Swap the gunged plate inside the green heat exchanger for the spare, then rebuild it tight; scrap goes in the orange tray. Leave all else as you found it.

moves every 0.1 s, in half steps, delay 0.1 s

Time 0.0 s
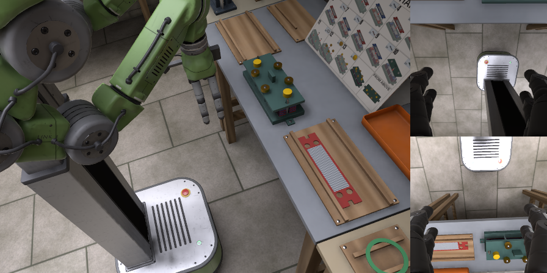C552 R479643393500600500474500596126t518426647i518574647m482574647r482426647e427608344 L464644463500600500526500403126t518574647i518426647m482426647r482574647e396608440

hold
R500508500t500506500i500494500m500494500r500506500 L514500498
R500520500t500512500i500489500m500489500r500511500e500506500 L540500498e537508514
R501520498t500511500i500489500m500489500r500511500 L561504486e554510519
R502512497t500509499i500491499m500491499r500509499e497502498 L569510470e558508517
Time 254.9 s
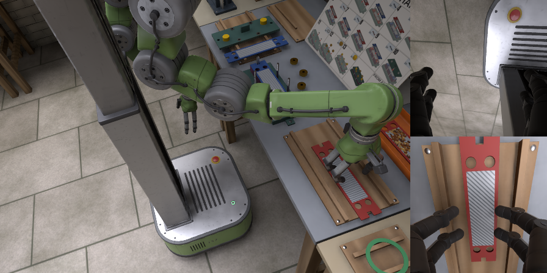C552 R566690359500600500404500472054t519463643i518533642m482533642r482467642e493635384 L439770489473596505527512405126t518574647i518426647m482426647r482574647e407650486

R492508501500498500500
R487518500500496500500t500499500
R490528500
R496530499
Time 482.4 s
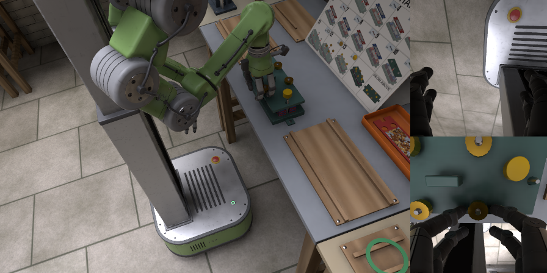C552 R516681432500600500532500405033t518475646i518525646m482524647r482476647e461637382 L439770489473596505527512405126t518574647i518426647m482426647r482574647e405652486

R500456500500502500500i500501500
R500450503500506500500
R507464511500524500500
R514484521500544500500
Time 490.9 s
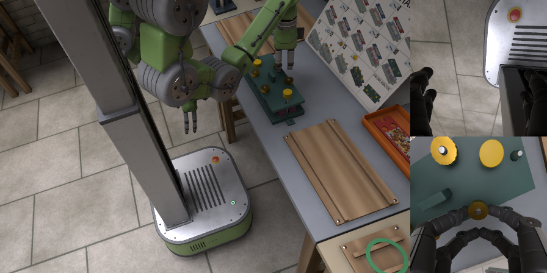C552 R539681457500600500523500597021t517481646i518518646m482507643r482495643e486642406 L439770489473596505527512405126t518574647i518426647m482426647r482574647e405651486

R496500499500510500500t501511496i499485495m500495498r500505498
Rt501507498i499490497m500500499r500500501
Ri499489497r500501500
Rt500504499i500494499m500499500r500501500
Rt499500500i500499500m500499500r500501499
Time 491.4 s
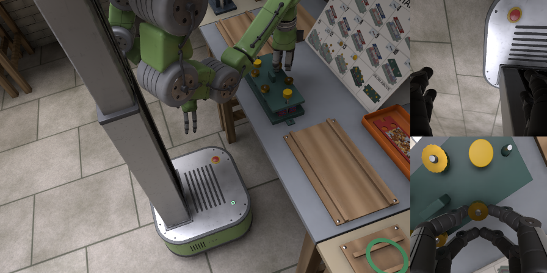C552 R539681457500600500532500595022t518481647i518519646m482508643r482494644e486642406 L439770489473596505527512405126t518574647i518426647m482426647r482574647e405651486

Rt500499500i500501500m500500501r500500499
Rt500499500i500502500m500501500r500499500
R498500499t500498500i500502500m500502500r500498500
Rt500497500i500503500m500503500r500497500
Rt500494500i500506500m500511502r500488502
Rt501494499i500507500m500512502r500486502
Rt501495499i500506500m500510502r500488502
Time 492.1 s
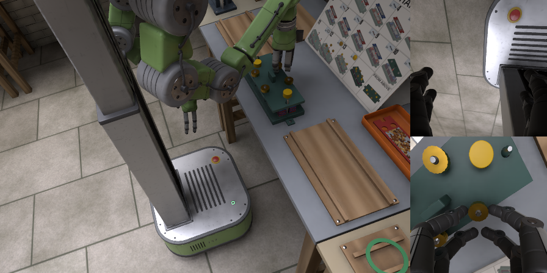C552 R539681457500600500532500595032t518475647i518523646m482515645r482487644e486642406 L439770490473596505527512405126t518574647i518426647m482426647r482574647e405651486

Rt501500500i500505500m500506501r500492502
R500500503500476500500t500503501r500496501
R501500508500434500500m500502500e500482503 Le498500499
R499500514500402500500i500501500r500499500
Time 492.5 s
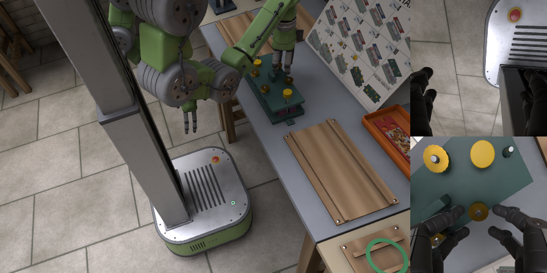C552 R539681457500600500520500598038t519474647i518529646m482523646r482477646e486641406 L439770489473596505527512405126t518574647i518426647m482426647r482574647e405652486

R496500515500390500500
R493500515500390500500i500496500
R492500514500390500500
R489500511500390500500i500496500
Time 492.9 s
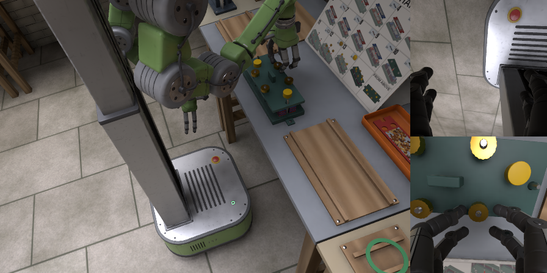C552 R538681460500600500454500589037t518476647i518528646m482523646r482476646e486638407 L439770490473596505527512405126t518574647i518426647m482426647r482574647e405652486

R485500509500390500500t500504499i500497499m500495499r500505499
R488500506500412500500t500513496i500486496m500484495r500517495
R493500502500456500500t500522491i500473489m500471488r500529487
Rt500527487i500466483m500466482r500535481
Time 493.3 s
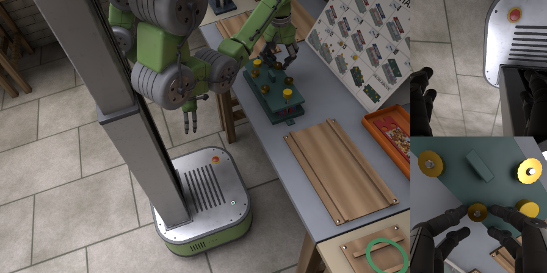C552 R536681462500600500406500534026t518480646i518522645m482518645r482482645e485635407 L439770490473596505527512405126t518574647i518426647m482426647r482574647e405652486

Ri500469484m500476487r500524487
R501498498500516500500t500527487i500467483m500478488r500522488
R505498496500544500500
R508498496501566498500
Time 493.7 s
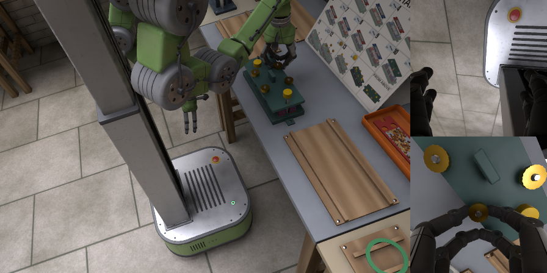C552 R536682462500600500407500536019t519483645i518518644m482505641r482495641e486635407 L439770489473596505527512405126t518574647i518426647m482426647r482574647e405652486

R508498493501574498500
R506498492500576500500e503506500
R506498489500576500500e503504500
R503498492500560500500
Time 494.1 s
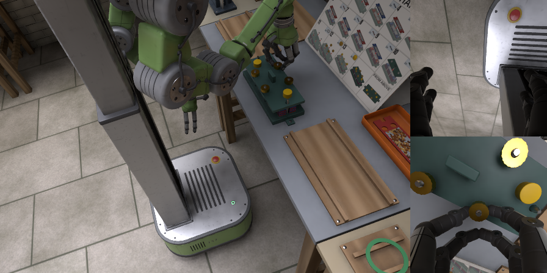C552 R538681461500600500432500573020t517483645i518519644m482505641r482495641e486637407 L439770489473596505527512405126t518574647i518426647m482426647r482574647e405652486

R496500492499532502500t502524488i500468484m500480488r500520488
Rt502522489i499470485m500481489r500519489
Rt502521490i499472487m500482491r500518491
Ri499473487m500483491r500517491
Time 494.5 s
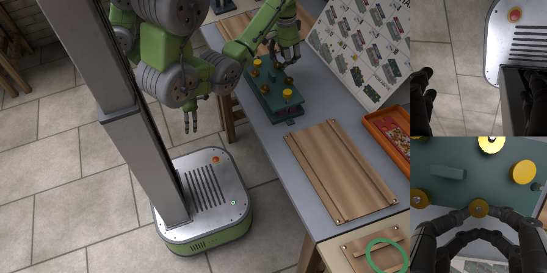C552 R540681461500600500454500589018t517484645i518518644m482505641r482495641e487638407 L439770490473596505527512405126t518574647i518426647m482426647r482574647e405652486

Rt501511496i500486495m500491496r500509496
Rt500501500i500499500m500500499r500500499
Rt500499500i500501500r500499500
Rt501499499m500501499r500499499
Rt501499499i500501500m500501500r500499500
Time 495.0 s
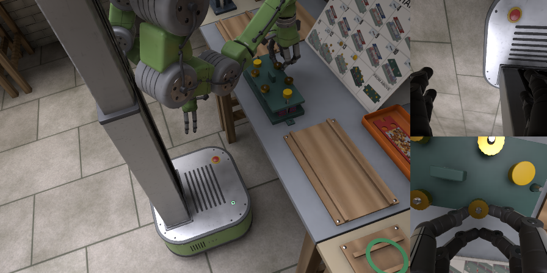C552 R539681460500600500454500589023t516481646i518520645m482507642r482493642e487638407 L439770490473596505527512405126t518574647i518426647m482426647r482574647e405652486

Rt500499499i500502500m500502500r500498500
Rt500498499i500503499m500503500r500497500
Rt500498500
Ri500501500m500503501r500497501
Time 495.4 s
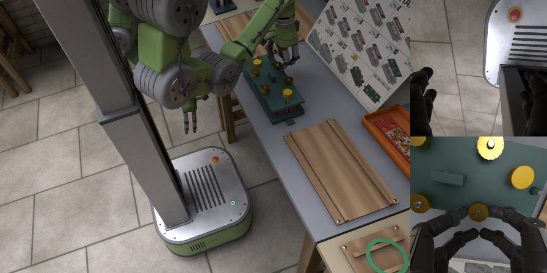C552 R538681460500600500454500589027t517479645i518522645m482509641r482491642e486638407 L439770489473596505527512405126t518574647i518426647m482426647r482574647e405652486

Rt501499501i500500501m500509503r500491503
Rt501499501i500500502m500511504r500489504
Rt501498501m500510504r500489504
Ri500501501m500507502r500493502
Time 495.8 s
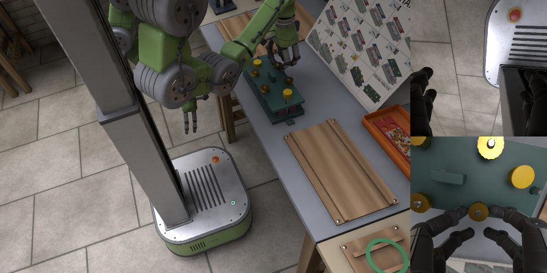C552 R539681460500600499454500589030t518477646i518523645m482517644r482484644e486638407 L439770489473596505527512405126t518574647i518426647m482426647r482574647e405652486

Rm500504501r500496501
hold
R498494499
R498482499
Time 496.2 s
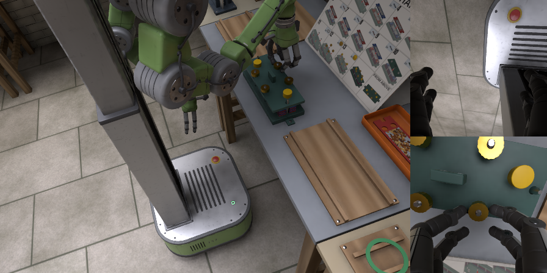C552 R539681460500600499454500589032t518476646i518523646m482523646r482477646e487638407 L439770490473596505527512405126t518574647i518426647m482426647r482574647e405652486

R498462499t500494500i500506500m500506500r500494500
R500440497t500489500i500512500m500512500r500488500
R496428489t500484500i500516500m500516500r500483500
R492430474t500483500i500518500m500518500r500482500
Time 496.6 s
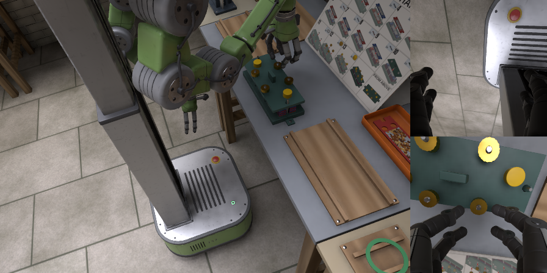C552 R538674460500600500454500589043t518470647i518529646m482528646r482472646e487634407 L439770490473596505527512405126t518574647i518426647m482426647r482574647e405652486

R484448452t500483500i500518500m500519500r500481500
R477472429t500488500i500514500m500514500r500486500
R472488418i500508500
R472496418500500500500
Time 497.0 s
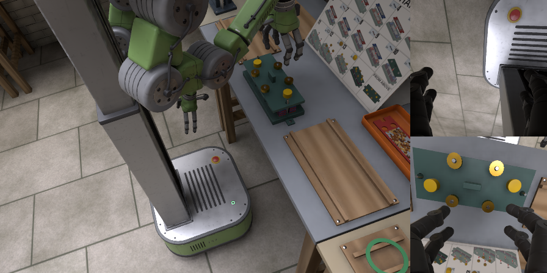C552 R535663449500600500454500589086t518449647i518551647m482551647r482449647e480626399 L439770490473596505527512405126t518574647i518426647m482426647r482574647e405652486

R477500434
R484502455e474504478
R491502475e487504490
R497502490e497500498
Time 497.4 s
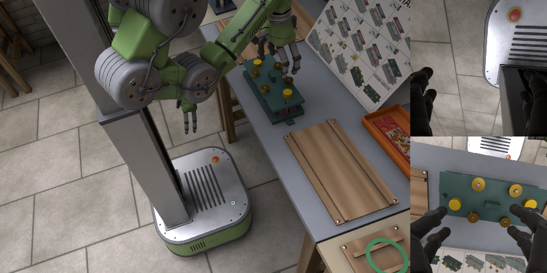C552 R531662437501600501454500589089t518448647i518553647m482553647r482447647e473627393 L439770489473596505527512405126t518574647i518426647m482426647r482574647e405652486

Re502496501
hold
hold
hold
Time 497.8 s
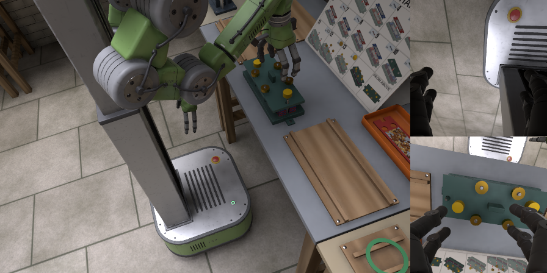C552 R531663436500600500454500589089t518448647i518553647m482553647r482447647e473627393 L439770489473596505527512405126t518574647i518426647m482426647r482574647e405652486

hold
hold
hold
hold
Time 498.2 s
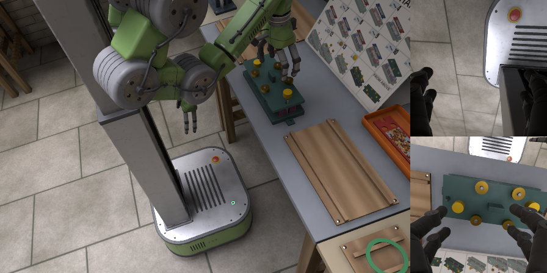C552 R531663436500600500454500589089t518448647i518553647m482553647r482447647e473627393 L439770489473596505527512405126t518574647i518426647m482426647r482574647e405652486

hold
hold
hold
hold
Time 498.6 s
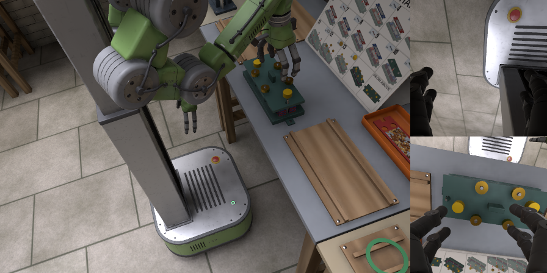C552 R531663436500600500454500589089t518448647i518553647m482553647r482447647e473627393 L439770489473596505527512405126t518574647i518426647m482426647r482574647e405652486

done
